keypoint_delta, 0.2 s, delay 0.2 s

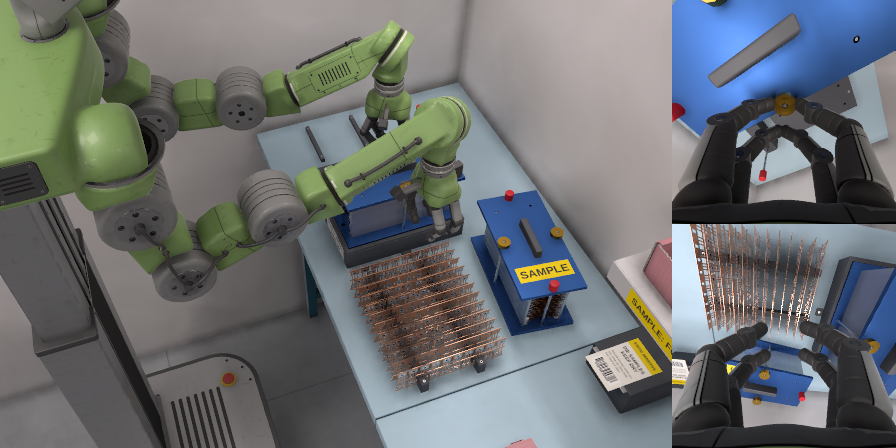R 149 1042 892, 0 100 0, -49 0 87, 34, tips 18 -25 146, 18 25 146, -18 25 146, -18 -25 146. L 79 1081 1155, 0 100 0, -98 0 21, 17, tips 19 17 146, 18 -16 145, -18 -7 146, -18 2 146. Base. Camera 1278, -2 76 65, 100 3 0

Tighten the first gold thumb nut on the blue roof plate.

R500500500503500495498500503t500500500i500500500m500500500r500501500 L504499498518500501485500498t499469482i502541473m500541468r500459466 B500500500
